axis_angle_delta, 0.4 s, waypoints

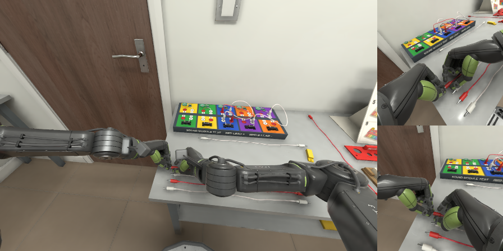R 379 81 18, 1 63 -78, 100 -5 -3, 5, tips 15 32 123, 16 62 125, 6 43 73, -10 40 65, -21 39 58. L 383 111 18, -15 -39 -91, -93 37 0, 0, tips 15 -38 125, 17 -50 125, 6 -43 73, -10 -41 65, -21 -39 59. Base. Head 6 42. Camera 105 10 468, 74 7 -67, 10 -100 0

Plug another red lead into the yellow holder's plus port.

right position: 0.0 0.0 -0.4; rotation: 0.45 -0.33 0.83 0.6; gripper: 0.3; thumb: 0.0 0.2 0.0; index: 0.0 -0.2 0.0; middle: 0.0 0.0 -0.1; ring: 0.0 0.1 -0.1; little: 0.0 0.0 -0.1
left position: 0.0 0.0 -0.6; rotation: -0.40 -0.59 0.69 0.1; thumb: 0.0 -0.5 -0.2; index: 0.0 -0.1 0.0; middle: 0.0 0.0 -0.2; ring: 0.0 0.0 -0.1; little: 0.0 0.0 0.0
base: 0.0 0.0 0.0
